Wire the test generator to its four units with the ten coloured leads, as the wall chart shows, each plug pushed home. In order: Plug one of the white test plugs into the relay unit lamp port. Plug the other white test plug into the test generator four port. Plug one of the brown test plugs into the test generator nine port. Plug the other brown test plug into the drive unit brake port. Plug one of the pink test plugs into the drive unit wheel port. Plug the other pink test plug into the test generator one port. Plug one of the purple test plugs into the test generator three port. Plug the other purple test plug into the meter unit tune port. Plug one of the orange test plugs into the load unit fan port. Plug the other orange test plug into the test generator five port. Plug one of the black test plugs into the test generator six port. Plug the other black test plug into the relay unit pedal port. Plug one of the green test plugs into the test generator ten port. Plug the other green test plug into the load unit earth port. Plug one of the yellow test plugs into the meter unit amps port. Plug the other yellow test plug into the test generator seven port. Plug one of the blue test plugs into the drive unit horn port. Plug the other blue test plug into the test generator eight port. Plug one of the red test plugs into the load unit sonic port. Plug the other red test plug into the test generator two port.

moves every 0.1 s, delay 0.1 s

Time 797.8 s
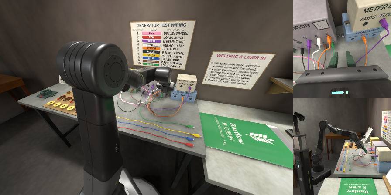C534 R538592404530579554587500451026e473513300 E458534

R510503476500519500500
R510504475499518500500
R510503476500518500500
R510503476500519500500
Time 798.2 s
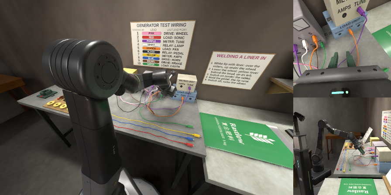C534 R542593395542579545573500432026e471512297 E458534

R510503475500519499500
R510503475500519499500
R509503475500518500500
R509504476500518500500
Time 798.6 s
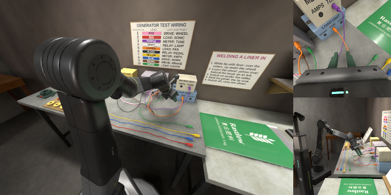C534 R547595383554579530548500412026e471511295 E458534

R510504475500519500500
R510503475500519500500
R510503475500518500500
R509503475499518500500
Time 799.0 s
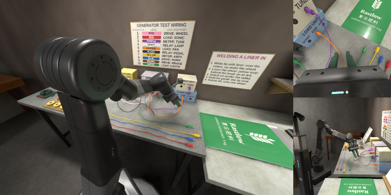C534 R551596374559579516525501403026e471512295 E458534

R509503476499519500500
R509503476500519500500
R509503475500518500500
R508503475500518500500
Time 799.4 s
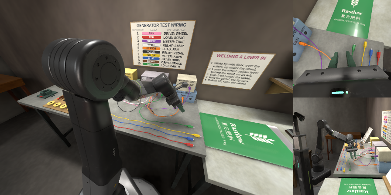C534 R556598364561579498497500400026e473512297 E458534

R509506478500516500500
R510512481499513499500
R510517486499509499500
R508518492500505500500
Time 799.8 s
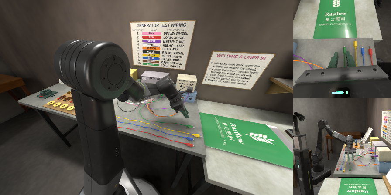C534 R560602355560579484475500403026e477513300 E458534

R505513496
R502506498
hold
hold
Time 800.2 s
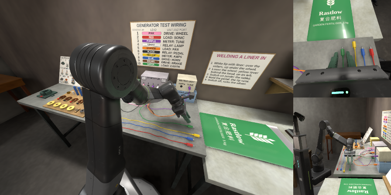C534 R562607353559579483472500404026e478514302 E458534

R499499500
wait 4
R499500500
hold
hold
R499499500
hold
R500500500
R504507498
R509514496
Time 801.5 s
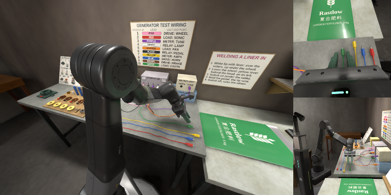C534 R563608353559579483472500404026e479515303 E458534

R509521496500501500500
R507523497
R503521498
R500515498
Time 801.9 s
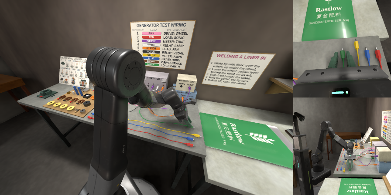C534 R566618352559579482472500404026e483517307 E458534

R499508499
hold
hold
R499499500500500500474
hold
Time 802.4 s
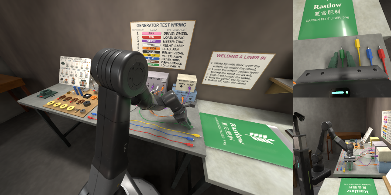C534 R566620352559579482472500404026e484518308 E458534

hold
hold
R500498500
R500489501500499500500
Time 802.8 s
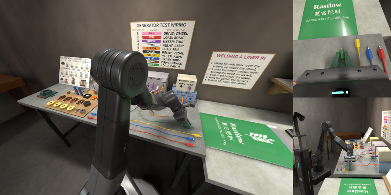C534 R566620352559579482472500404015e484518308 E458534

R501479503500497500500
R503467509500491500500
R505460515500486500500
R506459518500484500500
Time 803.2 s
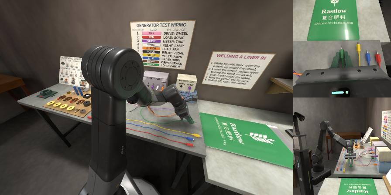C534 R568607356560579490484500401015e480515302 E458534

R507461520500483499500
R508465521501482499500
R507469520501482500500
R507474520500482500500
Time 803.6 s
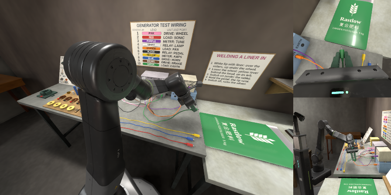C534 R571592365561579507511500401015e478513298 E458534

R507478520500482499500
R507483520500482500500
R506488520500482500500
R506493520500482500500
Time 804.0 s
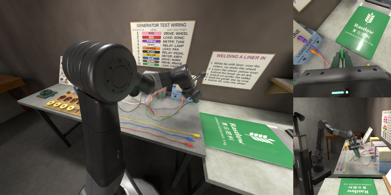C534 R575584375556579525540500409015e479513298 E458534

R506497520500482500500
R507503519500482500500
R506508519501481500500
R506512520501481500500
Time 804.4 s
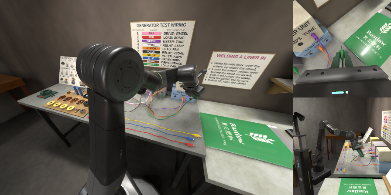C534 R578585383548579538562500421015e483515301 E458534

R506516520500482499500
R506522520500482500500
R505526519500482500500
R506531519500482500500
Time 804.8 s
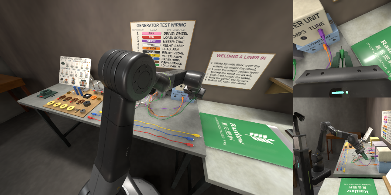C534 R581595392536579550581500441015e491519307 E458534

R505533520500482500500
R506531522500483500500
R506526522500484500500
R504518517500488500500
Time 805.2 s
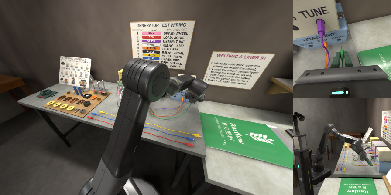C534 R583609401522579557593500463015e501527316 E458534

R502510511501492500500
R500504505
hold
R499499500
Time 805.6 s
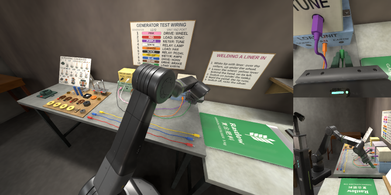C534 R584612405518579559595500470015e504529318 E458534

hold
hold
R501499504
R502499508
R502500509500499500500
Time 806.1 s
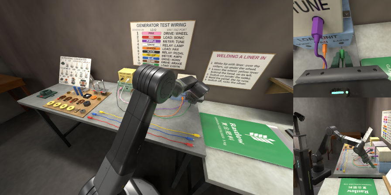C534 R585612406518579559595500470015e505530320 E458534

R501500507
R501500507
R502499508
R502499510
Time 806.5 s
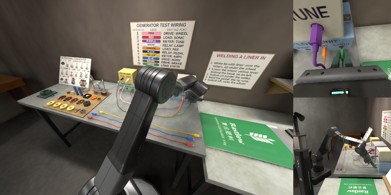C534 R586612410517579559596501471015e506532322 E458534

R502500510
R502500510
R503500511
hold
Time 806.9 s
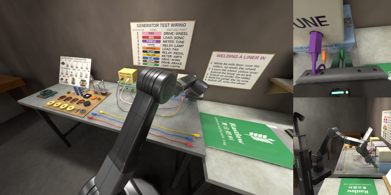C534 R587612412517579558596501471015e507534324 E458534

hold
R500500503
R499500500
R499500499
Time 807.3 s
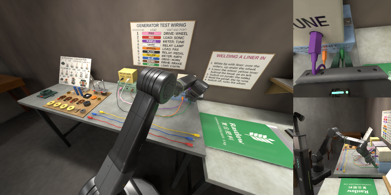C534 R586612411517579559596501471015e507533323 E458534

hold
hold
R498499500500500500511
hold
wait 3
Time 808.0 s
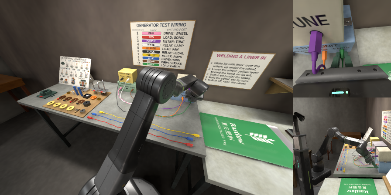C534 R586612411518579559596500471015e506533323 E458534

hold
hold
hold
R499495496
R497488491
